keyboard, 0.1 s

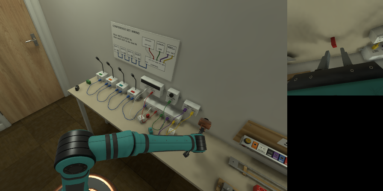R 372 809 478, 32 82 48, -83 -1 56, 34. Base. Camera 880, 3 65 76, 100 -5 0

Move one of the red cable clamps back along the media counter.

> d1 f1
